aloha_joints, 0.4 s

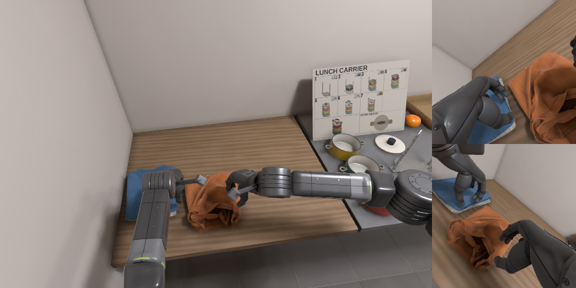R joints 93 2 -87 66 52 -66 71, 634 105 97, 5 16 -99, 100 6 6, 35, tips 15 21 125, 24 72 125, 6 72 126, -10 40 66, -22 39 60. L joints 99 33 -101 51 97 -46 4, 724 267 84, 1 -4 -100, -97 25 -2, 36, tips 15 -21 125, 24 -72 125, 6 -72 125, -10 -40 66, -22 -39 60. Torso joints 220. Base. Camera 226 296 764, 68 -23 -69, -35 -93 -4
[1.733, 0.575, -1.759, 0.890, 1.694, -0.802, 0.071, 0.38, 0.015, -0.021, 0.125, 0.024, -0.072, 0.125, 0.006, -0.072, 0.125, -0.010, -0.040, 0.066, -0.022, -0.039, 0.060, 1.623, 0.030, -1.516, 1.156, 0.910, -1.149, 1.235, 0.37, 0.015, 0.021, 0.125, 0.024, 0.072, 0.125, 0.006, 0.072, 0.126, -0.010, 0.040, 0.066, -0.022, 0.039, 0.060, 0.220, 0.000, 0.000, 0.000]

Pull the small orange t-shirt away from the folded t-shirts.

[1.718, 0.698, -1.728, 1.129, 1.765, -0.754, -0.073, 0.37, 0.015, -0.021, 0.125, 0.024, -0.071, 0.126, 0.006, -0.072, 0.125, -0.010, -0.040, 0.066, -0.021, -0.039, 0.060, 1.592, 0.019, -1.522, 1.097, 0.888, -1.091, 1.214, 0.37, 0.015, 0.022, 0.125, 0.024, 0.072, 0.126, 0.007, 0.072, 0.125, -0.010, 0.041, 0.066, -0.021, 0.039, 0.060, 0.220, 0.000, 0.000, 0.000]
